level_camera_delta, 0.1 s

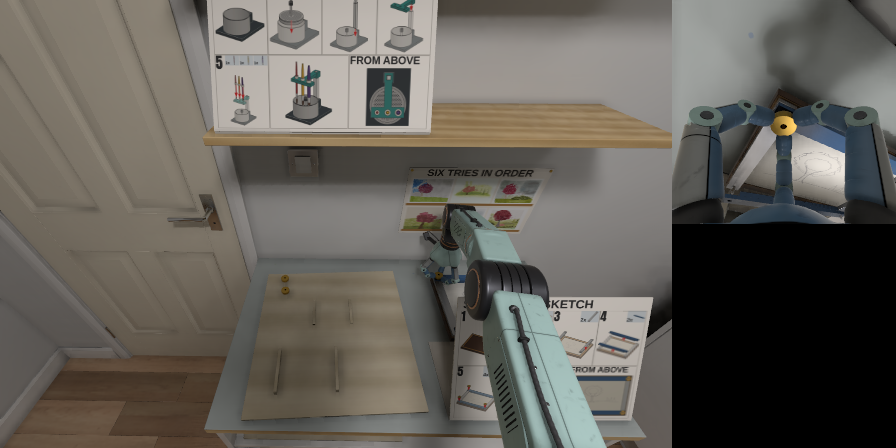R 342 732 627, 0 100 0, 100 0 -1, 22, tips 0 -19 132, 16 10 133, -16 9 132. Base. Camera 771, 0 63 78, 100 0 0

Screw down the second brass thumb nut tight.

R499500501500500500506t500496500i503502500m496502500 B500500500
